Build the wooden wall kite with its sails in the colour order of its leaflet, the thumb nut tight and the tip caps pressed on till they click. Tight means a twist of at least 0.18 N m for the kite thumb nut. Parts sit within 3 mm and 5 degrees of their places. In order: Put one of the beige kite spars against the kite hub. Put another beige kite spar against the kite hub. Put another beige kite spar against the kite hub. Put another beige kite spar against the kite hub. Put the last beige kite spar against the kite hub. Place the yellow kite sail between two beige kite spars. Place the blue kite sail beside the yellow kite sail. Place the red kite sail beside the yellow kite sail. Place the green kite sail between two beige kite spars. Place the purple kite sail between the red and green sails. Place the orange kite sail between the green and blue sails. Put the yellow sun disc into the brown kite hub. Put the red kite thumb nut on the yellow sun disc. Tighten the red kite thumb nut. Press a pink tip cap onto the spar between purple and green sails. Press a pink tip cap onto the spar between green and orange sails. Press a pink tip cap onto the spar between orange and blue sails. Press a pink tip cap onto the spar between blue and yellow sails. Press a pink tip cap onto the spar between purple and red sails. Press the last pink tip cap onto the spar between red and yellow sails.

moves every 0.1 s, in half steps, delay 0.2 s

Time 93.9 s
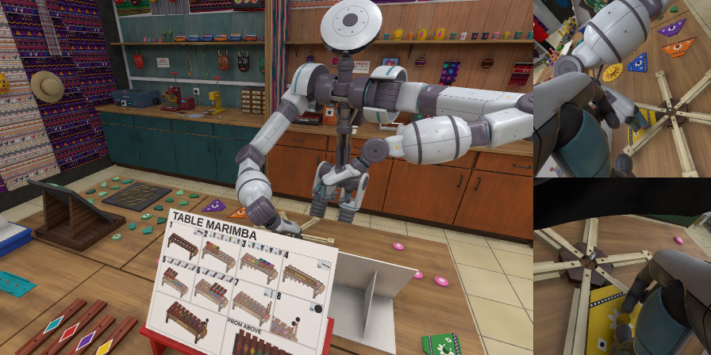C525 R521675469502600501594497534013t524534634i526579635m509555581e479615563 L560623471500600500600500497024t524473633i525411635m509446593e693534442

R443440524501496502500t500502499m500500506e455468521
R403458543500494500500
R379478552500492500500
R375492554500492500500
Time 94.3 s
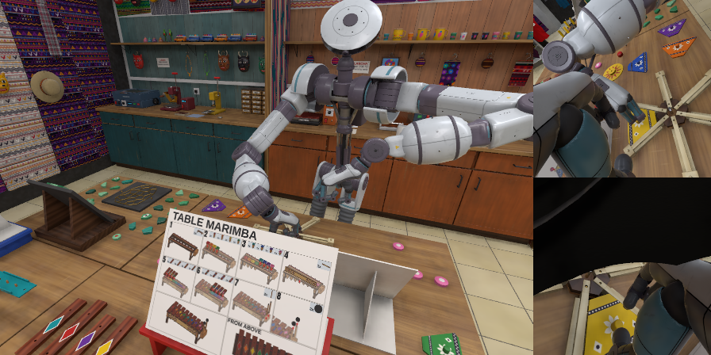C525 R513664472501600501593499536016t524532634i526583635m509554591e471609568 L561622471500600500600500497024t524473633i525411635m509446593e693534442

R374498552501492502500m500501501e446462548
R375502554501492502500e439446547
R374500552501492502500e446448544
R375502554501494502500e460462541
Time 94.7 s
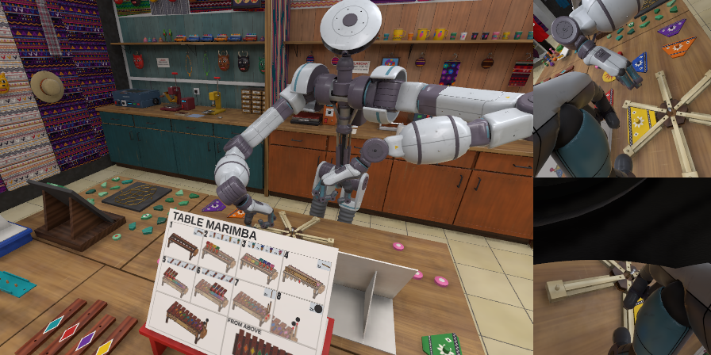C525 R487662484501600500591499541016t524533634i526583635m509554593e459601578 L560623471500600500600500497024t524473633i525411635m509446593e693534442

R379508552501494502500e470472535
R389514546501492502500e467458525
R422526532e477466513
R457532516e493488503
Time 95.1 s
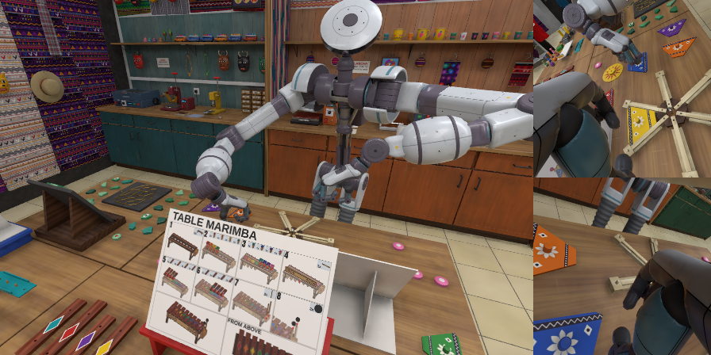C525 R461663495500600500589500546016t524533634i526583635m509555593e451593586 L560622471500600500600500497024t524473633i525411635m509446593e693534442

R487524505
R498508501
hold
hold
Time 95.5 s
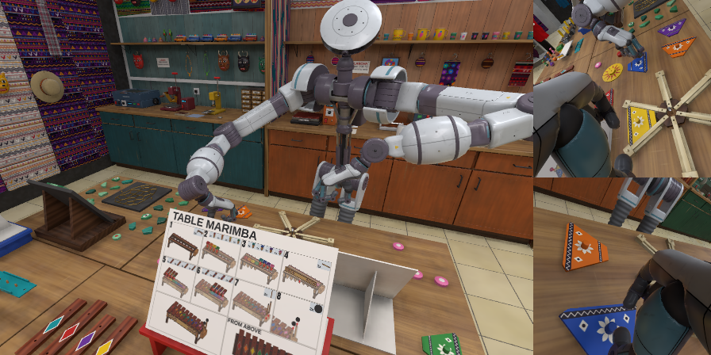C525 R453668498500600500588500547016t524533634i526583635m509555593e451592586 L560623471500600500600500497024t524473633i525411635m509446593e693534442

hold
hold
R501514502
R501530504
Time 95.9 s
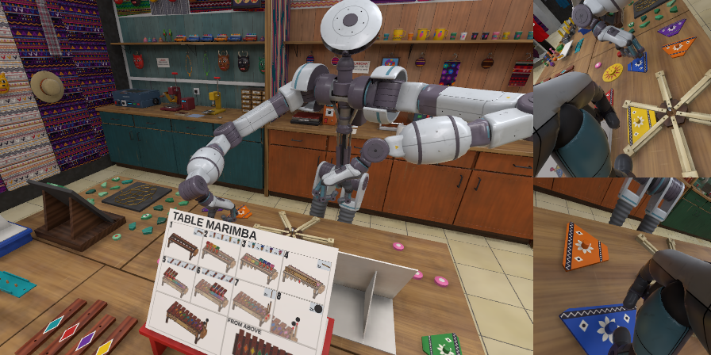C525 R453668499500600500588500547016t524533634i526583635m509555593e451592586 L560623471500600500600500497024t524473633i525411635m509446593e693534442

R501542504
R499540503
R498530501
R500520500
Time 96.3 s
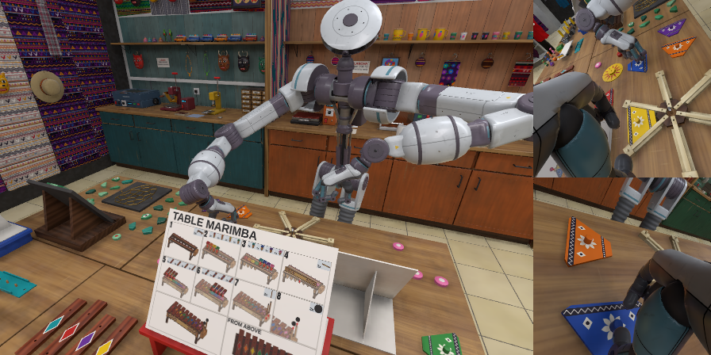C525 R453675499500600501588500547016t524533634i526583635m509555593e452595586 L560623471500600500600500497024t524473633i525411635m509446593e693534442

R502510499
hold
hold
Rt500501500i500499501 L521500481
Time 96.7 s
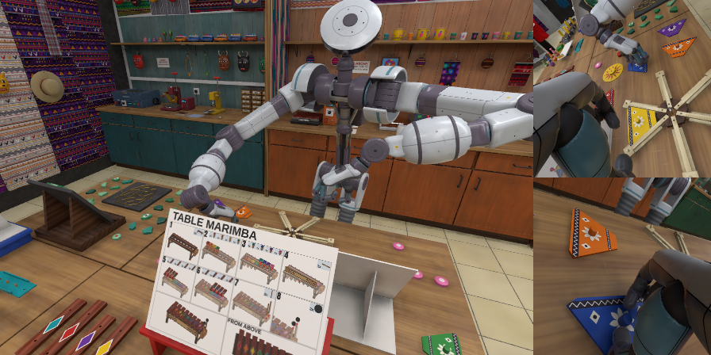C525 R453678499500600500588500547016t524533634i526583635m509555593e453596585 L560622471500600500600500497024t524473633i525411635m509446593e693534442

R500496500t500505500i501495501 L546500459
R502470499 L573500438
R510442498498504501500i501495500 L588500426
R539424490498524501500i501494500e483484530 L592500420
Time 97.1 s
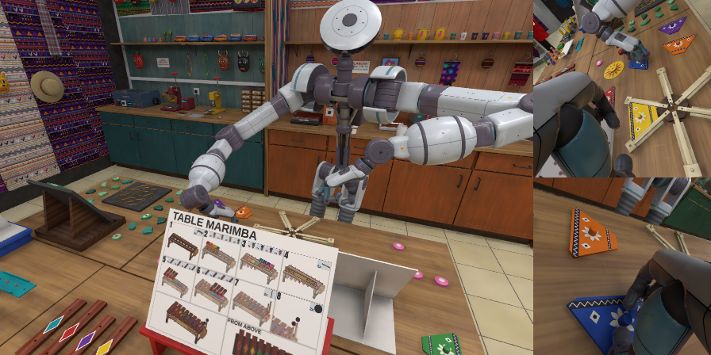C525 R453678499500600501588500547012t524536634i526580636m509555593e453595586 L566623465500600500600500497024t524473633i525411635m509446593e704536450

R571430484500544500500t500501500i500494500e488496541 L586500427501500497500
R596452477501560497500t500502500i500494500e498514546 L564500444
R606476475500568496500t500503500i501494500e506530551 L541500461
R612494473499570496500t500504500i501494500e511536551 L520502480
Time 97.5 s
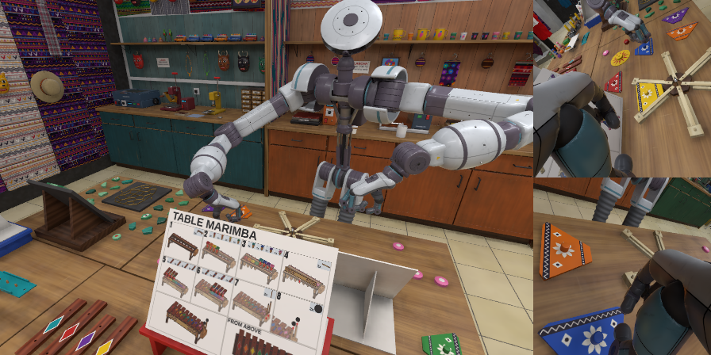C525 R463663496498600500596502527005t524538634i527573636m509555593e450594593 L585622449499600500600501497024t524473633i525411635m509446593e720540465

R612500473499570498500t500505500i501494500
R613500472499570498500t500505499
R613500472497572497500t500505499
R614502474495572498500t500505500
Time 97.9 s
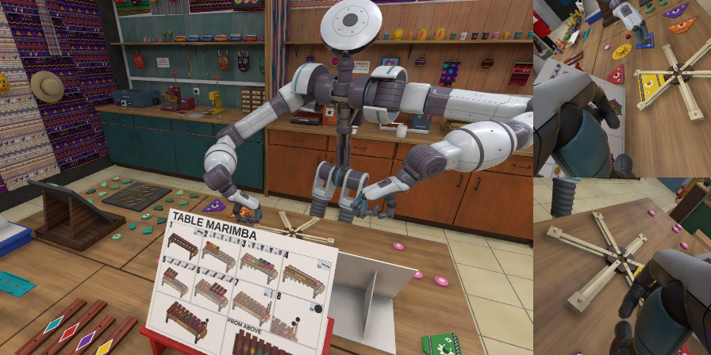C525 R487661490498600502597502477000t524543634i528566636m509555593e453601602 L588623446500600500600500497024t524473633i525411635m509446593e722541466

R614502474497570499500t500504500 L500500500
R615500471497570499500t500504500
R617502471496570500500t500501499i500499499
R618506473496570500500t500501499i500497498m500500497
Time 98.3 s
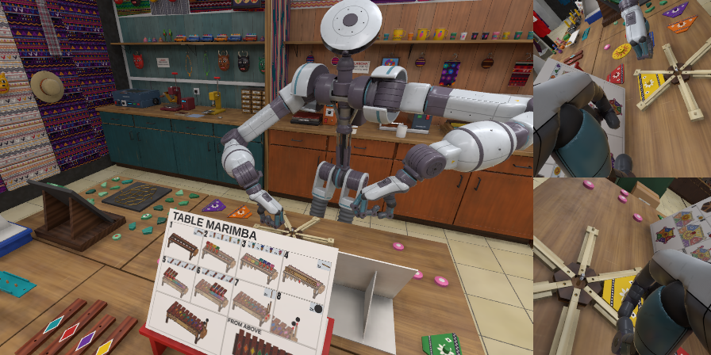C525 R510661485499600502574502432000t524548634i528565636m509555593e459610606 L588622446500600500600500497024t524473633i525411635m509446593e721541466

R615510471496570501500m500499496
R609522472498568501500m500499496
R598534476498560501500m500500496
R563544485496540501500m500500497
